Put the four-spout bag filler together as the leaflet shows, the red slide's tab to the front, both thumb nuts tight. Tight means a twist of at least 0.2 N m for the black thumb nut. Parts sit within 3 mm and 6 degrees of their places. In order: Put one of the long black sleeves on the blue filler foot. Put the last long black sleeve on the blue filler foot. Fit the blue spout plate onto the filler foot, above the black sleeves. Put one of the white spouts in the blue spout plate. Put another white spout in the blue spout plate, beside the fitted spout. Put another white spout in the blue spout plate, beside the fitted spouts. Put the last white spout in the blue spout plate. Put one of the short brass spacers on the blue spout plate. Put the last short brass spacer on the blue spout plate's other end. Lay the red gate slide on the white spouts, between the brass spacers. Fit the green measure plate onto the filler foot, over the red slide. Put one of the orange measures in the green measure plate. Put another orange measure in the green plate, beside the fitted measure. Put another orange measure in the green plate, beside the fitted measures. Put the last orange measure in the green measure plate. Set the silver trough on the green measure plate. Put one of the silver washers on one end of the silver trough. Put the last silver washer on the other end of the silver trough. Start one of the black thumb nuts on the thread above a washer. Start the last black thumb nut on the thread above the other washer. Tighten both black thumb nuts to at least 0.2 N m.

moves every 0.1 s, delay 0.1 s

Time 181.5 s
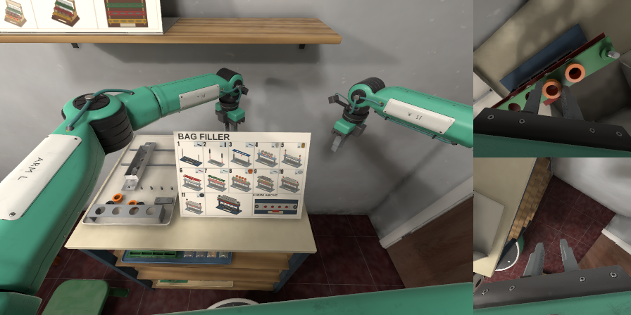C546 R592622380500600500580500560027e641559300 L492621399500600501570500428032e430557330

hold
L499501499
L499504499
L499505498
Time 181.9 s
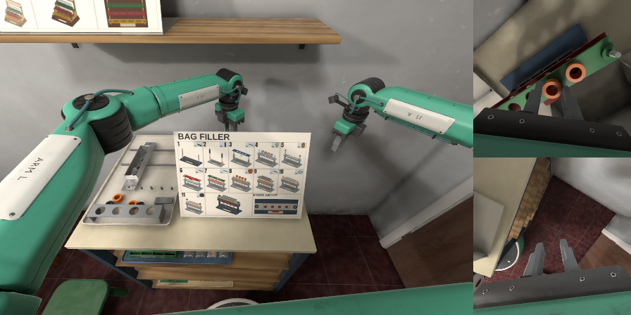C546 R592622380500600500580500560027e641559301 L492621400500600501570500428032e429557330

L499505498
hold
hold
hold
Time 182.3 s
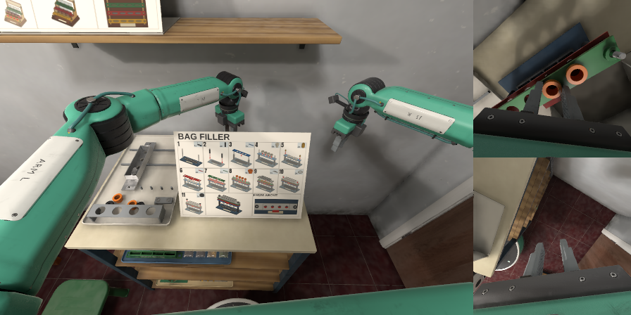C546 R592622380500600500580500560027e641559301 L492623399500600501570500428032e430559330

L499499499500500500510
L499499499500500500508
hold
hold
L497493499
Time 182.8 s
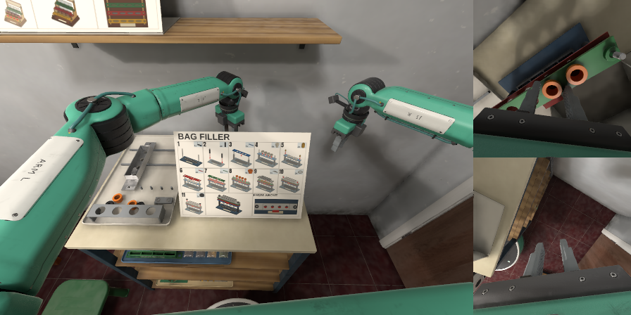C546 R592622380500600500580500560027e641559301 L492623400500600501570500428040e430559330

L494483499
L484479501
L468483503
L453489503500500500503
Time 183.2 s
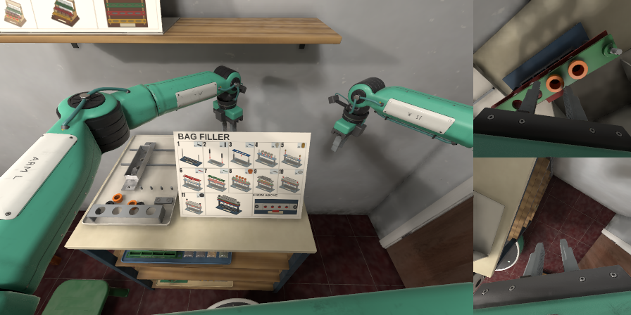C546 R591622380500600500580500560027e641559300 L489618400500600501570501428040e427556329

L445492502
L444493499
L446492496
L450497491
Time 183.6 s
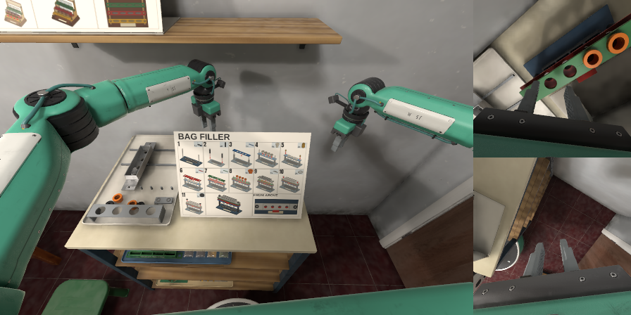C546 R592622380500600500580500560027e641559300 L468615401500600501570501428043e411554326

L453504488
L454512483e464504486
L452516479e462504483
L451517475499499500500
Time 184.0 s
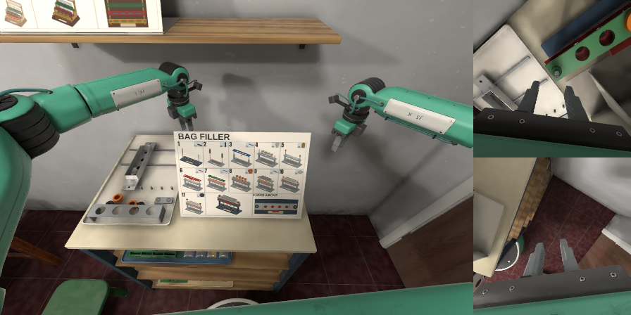C546 R592622380500600500580500560027e641559300 L448616397500600501570501428043e394554320

L452517472
L455517469
L457517467
L458518465
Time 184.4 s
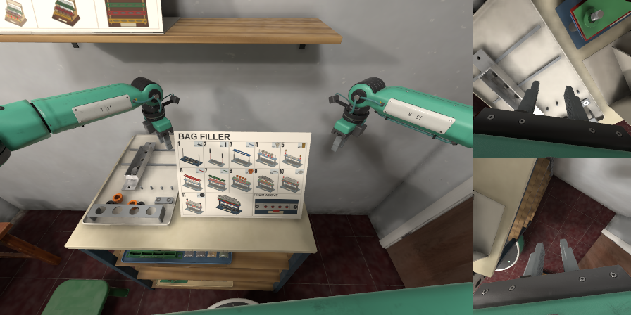C546 R592622380500600500580500560027e641559300 L428624385500600500570500429043e376556309

L459517463
L460517462
L462516461
L463517460e472503463
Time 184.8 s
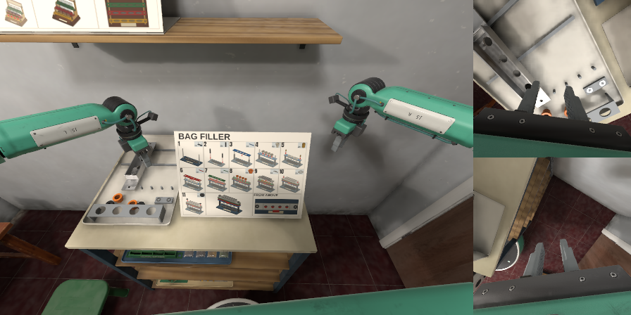C546 R592622380500600500580500560027e641559301 L411631370500600500570500429043e360559294

L463517460e475502463
L465516461500499500500
L468517463
L476517472
